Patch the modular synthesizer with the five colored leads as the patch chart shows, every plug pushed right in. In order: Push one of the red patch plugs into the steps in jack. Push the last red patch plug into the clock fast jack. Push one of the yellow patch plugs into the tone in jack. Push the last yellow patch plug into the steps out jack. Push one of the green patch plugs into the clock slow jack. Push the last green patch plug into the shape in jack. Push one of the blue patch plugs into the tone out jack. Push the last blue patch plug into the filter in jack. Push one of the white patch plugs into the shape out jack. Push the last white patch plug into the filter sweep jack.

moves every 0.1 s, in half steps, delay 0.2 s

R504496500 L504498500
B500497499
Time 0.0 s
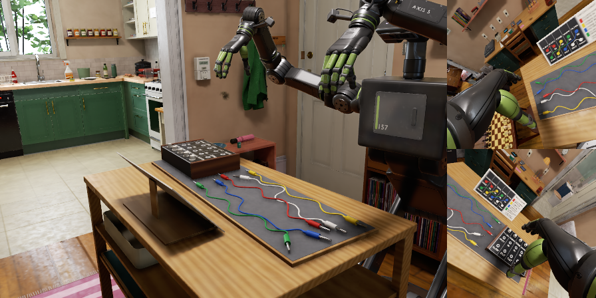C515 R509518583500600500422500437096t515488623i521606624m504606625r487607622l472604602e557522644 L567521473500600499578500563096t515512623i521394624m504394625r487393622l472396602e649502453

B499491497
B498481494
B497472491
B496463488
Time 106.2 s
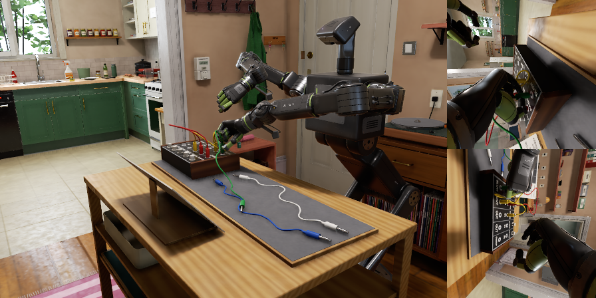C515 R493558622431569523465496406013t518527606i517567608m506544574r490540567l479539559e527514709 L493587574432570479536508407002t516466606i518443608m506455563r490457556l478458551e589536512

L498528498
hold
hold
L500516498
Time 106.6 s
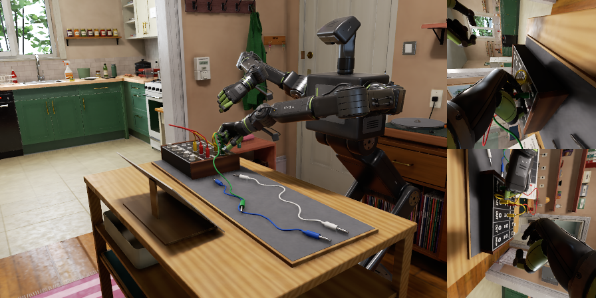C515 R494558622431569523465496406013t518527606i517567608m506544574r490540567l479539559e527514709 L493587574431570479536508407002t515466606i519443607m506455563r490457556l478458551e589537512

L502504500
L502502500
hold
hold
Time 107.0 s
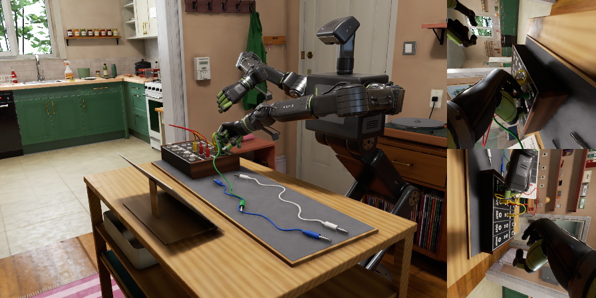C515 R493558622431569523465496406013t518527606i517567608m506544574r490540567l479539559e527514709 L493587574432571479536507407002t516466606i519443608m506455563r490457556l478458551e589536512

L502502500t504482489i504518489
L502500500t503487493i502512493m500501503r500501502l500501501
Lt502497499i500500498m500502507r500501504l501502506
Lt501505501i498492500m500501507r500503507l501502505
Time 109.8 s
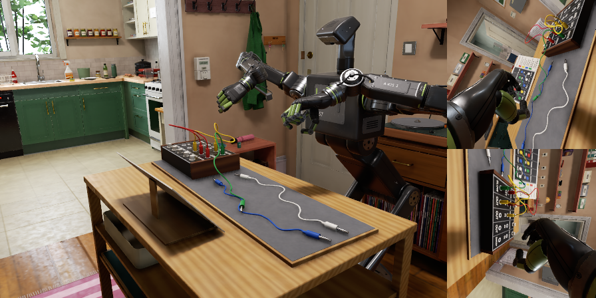C515 R493558622431569523465496406013t518527606i517567608m506544574r490540567l479539559e527514709 L552559517463588469593534485013t517473606i517433608m506457575r490460566l478461559e658538494

L516494475506488500500
hold
hold
hold
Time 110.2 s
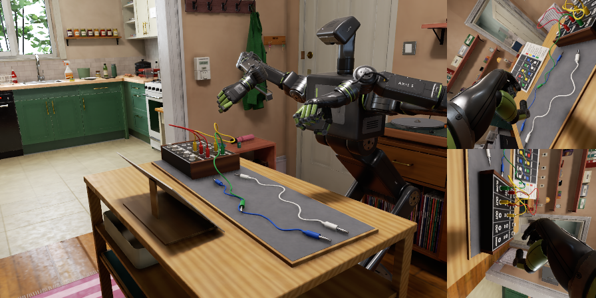C515 R493558622431569523465496406013t518527606i517567608m506544574r490540567l479539559e527514709 L558558508467590470594534499013t517473606i517433608m506457575r490460566l478461559e667540496

hold
hold
L498500502
hold
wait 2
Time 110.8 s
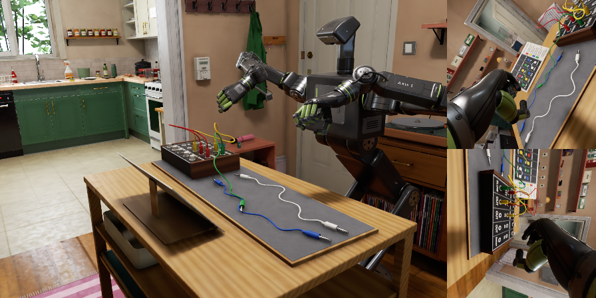C515 R493558622431569523465496406013t518527606i517567608m506544574r490540567l479539559e527514709 L558558509467590470594534499013t517473606i517433608m506457575r490460566l478461559e666540496

B501503500
B503512500
B505524500
B508536500
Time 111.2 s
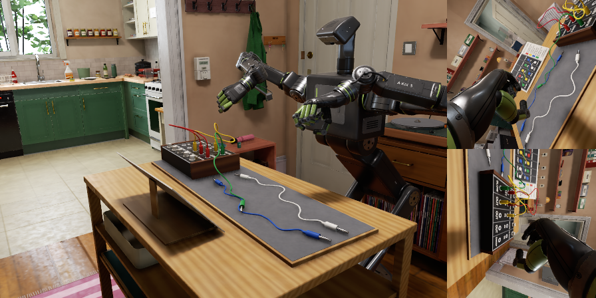C515 R493558622431569523465496406013t518527606i517567608m506544574r490540567l479539559e527514708 L558558508468590470594534499013t517473606i517433608m506457575r490460566l478461559e666540495

B510546500
B511554500
B512557500
B513557499
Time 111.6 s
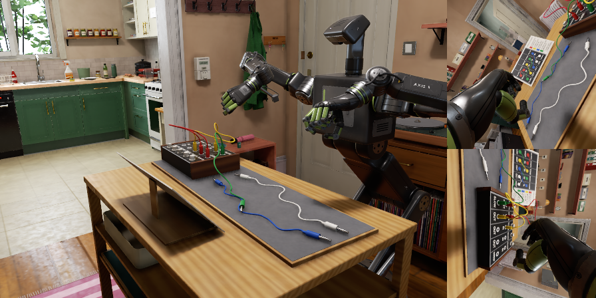C515 R499558605431569523465496406013t518527606i517567608m506544574r490540567l479539559e531514694 L563558492467590470594534499013t517473606i517433608m506457575r490460566l478461559e671540482

B512554499
B510548500
B508539501
L501496508 B506528500
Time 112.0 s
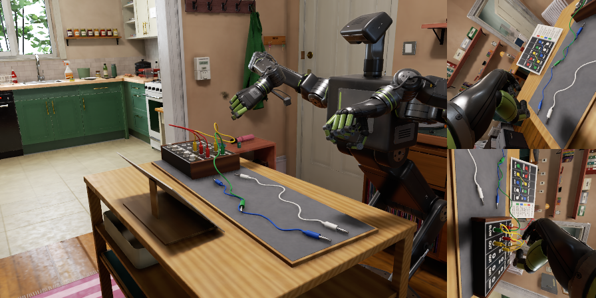C515 R507558578431569523465497406013t518527606i517567608m506544574r490540567l479539559e541514666 L571558465467590470594534499013t517473606i517433608m506457575r490460566l478461559e680540453

B503516500
hold
hold
hold
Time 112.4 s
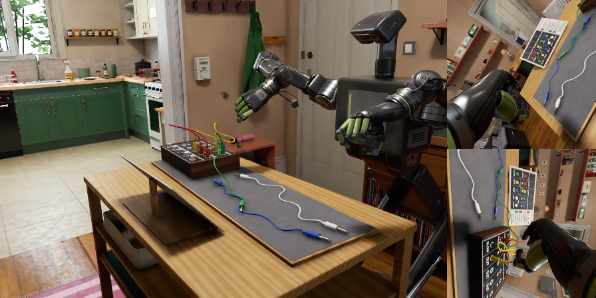C515 R510558570431569523465497406013t518527606i517567608m506544574r490540567l479539559e543515659 L574558457467590470594534499013t517473606i517433608m506457575r490460566l478461559e682539445

hold
hold
hold
hold
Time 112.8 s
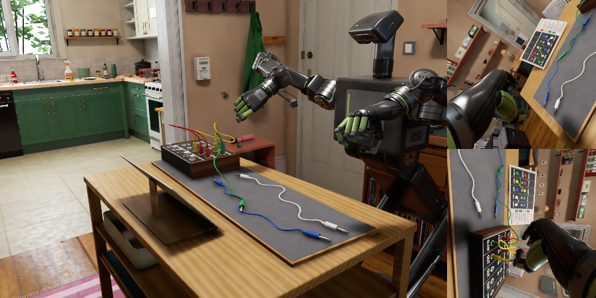C515 R509558572431569523465496406013t518527606i517567608m506544574r490540567l479539559e543514658 L574558459467590470594534499013t517473606i517433608m506457575r490460566l478461559e682540445

hold
hold
R499504486494506496500
R499508468485512491500
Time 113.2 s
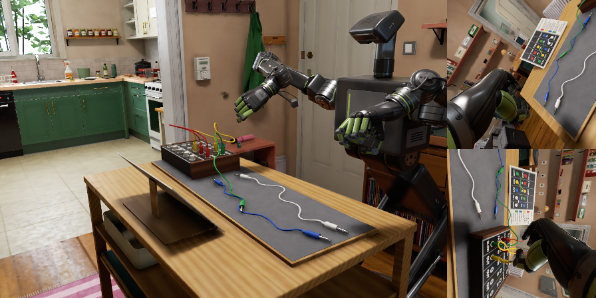C515 R509558571431569523465496406013t518527606i517567608m506544574r490540567l479539559e543514658 L574558458467590470594534499013t517473606i517433608m506457575r490460566l478461559e682540445

R498512452479518488500
R497516442477522484500
R497520436475524484500
R497520436473526484500e474492428
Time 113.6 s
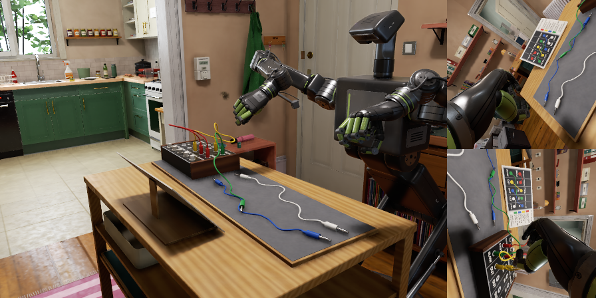C515 R509561563439576521455489411013t518527606i517567608m506544574r490540567l479539559e540512651 L574558458467590470594534499013t517473606i517433608m506457575r490460566l478461559e682540445

R499520438473524484500e479496431
R499520438473524484500
R497520438473524484500
R497522438473524484500
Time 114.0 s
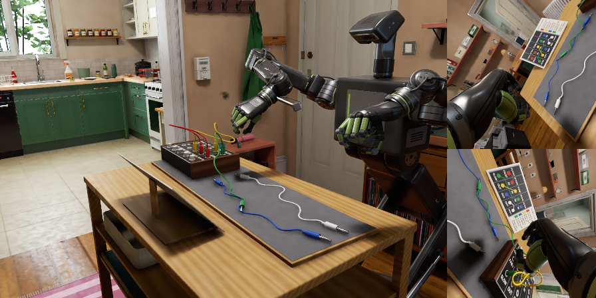C515 R509566549452587515438479424013t518527606i517567608m506544574r490540567l479539559e534511636 L574558458467590470594534499013t517473606i517433608m506457575r490460566l478461559e682540445

R497522440473524484500
R497522442473524484500e488518445
R497524442473524484500e490520445
R499526442473524484500e490526447
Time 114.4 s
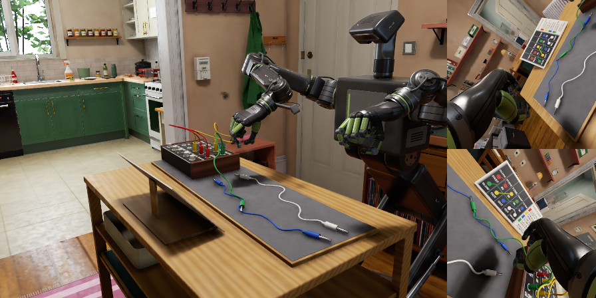C515 R509571534466594504423474442013t518527606i517567608m506544574r490540567l479539559e530514622 L574558458467590470594534499013t517473606i517433608m506457575r490460566l478461559e682540445

R499526442473522484500e492530446
R497526442473522484500
R498528444473524484500
R500530444473524484500
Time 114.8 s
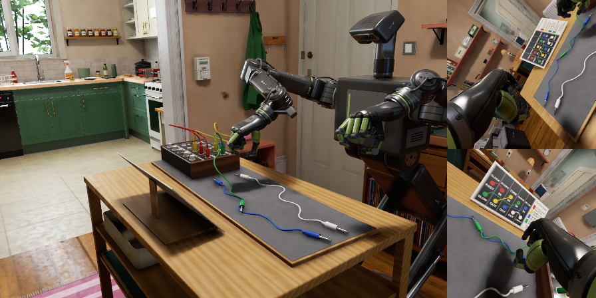C515 R509578521477597490411475461013t518527606i517567608m506544574r490540567l479539559e528520611 L574558458467590470594534499013t517473606i517433608m506457575r490460566l478461559e682540445

R500532444473524484500
R500534446473524484500
R498538450473524484500e503540458
R498540452473524484500
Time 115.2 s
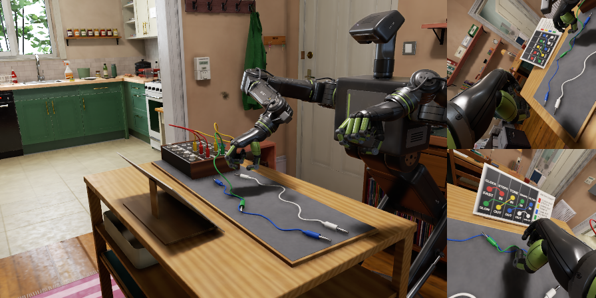C515 R508585507486595474403481483013t518527606i517567608m506544574r490540567l479539559e527528600 L574558458467590470594534499013t517473606i517433608m506457575r490460566l478461559e682540445

R501538460473522484500
R502536470475522486500
R501528484481518489500
R501522492487510493500
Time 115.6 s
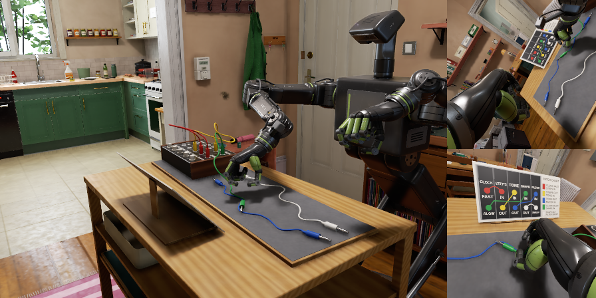C515 R508594497492590457400492503013t518527606i517567608m506544574r490540567l479539559e527538592 L574558458467590470594534499013t517473606i517433608m506457575r490460566l478461559e682540445

R500510498494504496500
hold
R500498502
hold
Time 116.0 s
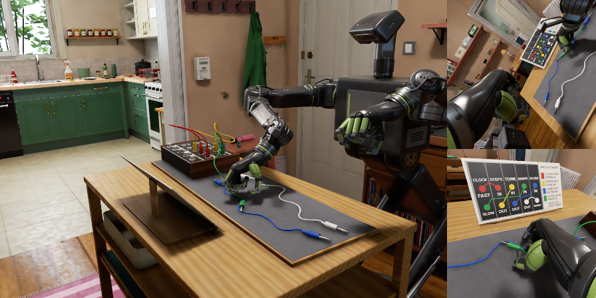C515 R508598494492587451401497510013t518527606i517567608m506544574r490540567l479539559e528543590 L574558458467590470594534499013t517473606i517433608m506457575r490460566l478461559e682540445

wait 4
R500496506
hold
hold
R500498502
hold
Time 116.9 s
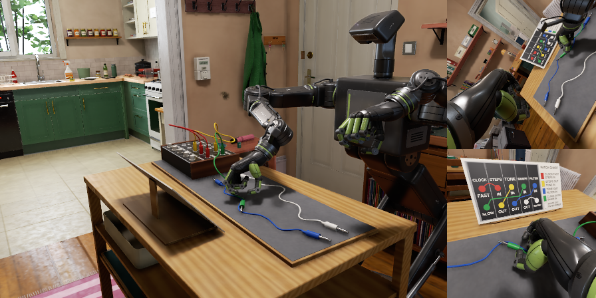C515 R508598494492587451401497510013t518527606i517567608m506544574r490540567l479539559e528543590 L574558458467590470594534499013t517473606i517433608m506457575r490460566l478461559e682540445

hold
R500504496
R499512490
R499518488498502500500
R499520490e507506481
R498520496e505504486
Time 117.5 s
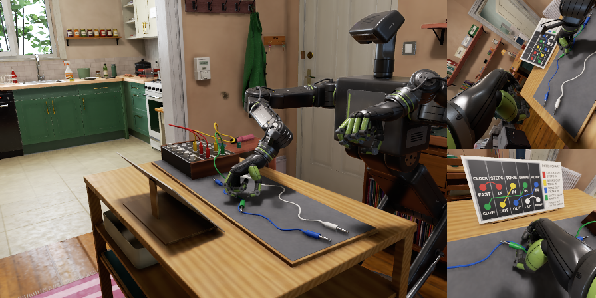C515 R508600493492587451401497511013t518527606i517567608m506544574r490540567l479539559e528544589 L574558458467590470594534499013t517473606i517433608m506457575r490460566l478461559e682540445

R498514498t500505500i501495500e503508492
R502514502
R502506502i501495500
R500504502i500495500
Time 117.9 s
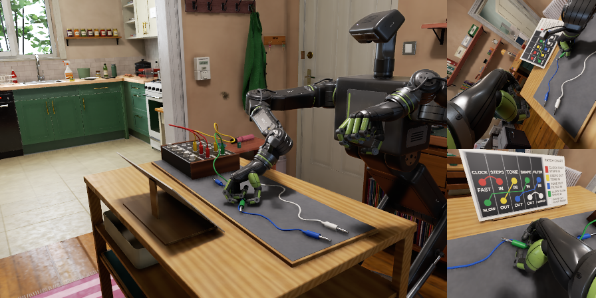C515 R507604491492586450401497511008t518531607i518564608m506544574r490540567l479539559e529547587 L574558458467590470594534499013t517473606i517433608m506457575r490460566l478461559e683539445

Rt500501500i500495500
Rt500501500i500495500
Rt500501500i501494500
Rt500501499i501497498
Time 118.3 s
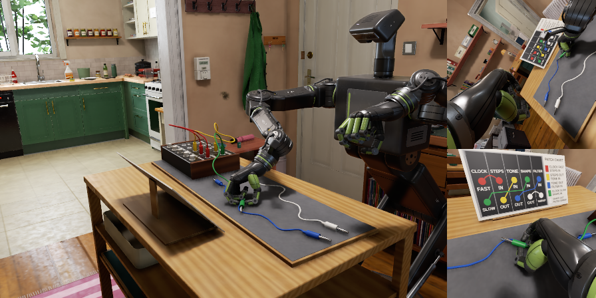C515 R507605491492586450401497511004t518532607i518560608m506544574r490540566l479539559e529547586 L574558458467590470594534499013t517473606i517433608m506457575r490460566l478461559e683539445

Rt501507497i502492496m500500498r500501498l500500498
Rt501512494i502489493m500500497r500500497
Rt501512494i502488493m500500497l501500497
R504498502t501511495m500500497r500500497
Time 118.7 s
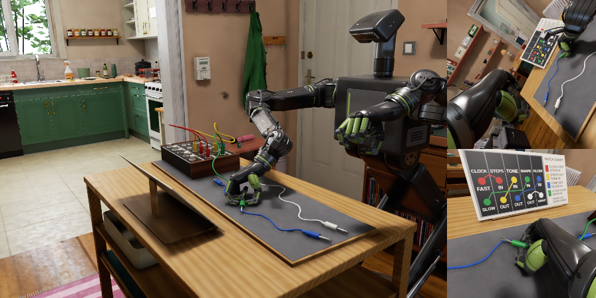C515 R507605491492586450401497511002t518533606i519558608m506544573r490540565l478539558e529547586 L574558458467590470594534499013t517473606i517433608m506457575r490460566l478461559e683539445

R502488502m500500497r500500497l501501498
R500476502m500500497r500500497l501501498
R498462502i501488493m500500497r500500497l500500498
R500458504m500500497r500500497l500500498
